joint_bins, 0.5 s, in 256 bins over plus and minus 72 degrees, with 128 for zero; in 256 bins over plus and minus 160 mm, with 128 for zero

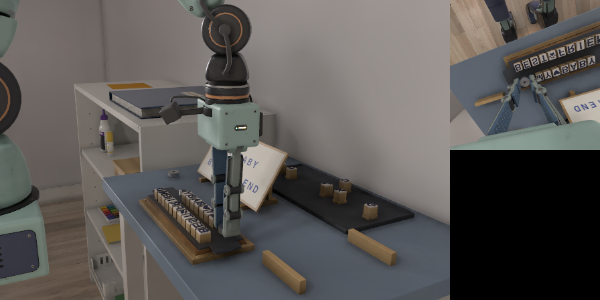R joints -19 15 -39 132 16 37 152, 360 -99 46, 0 0 -100, 8 100 0, 24. Torso joints 269. Base. Camera 59 -674 333, 44 86 -26, 89 -46 0

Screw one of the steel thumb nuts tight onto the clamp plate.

128 128 128 128 128 128 128 72 128 128 128 128
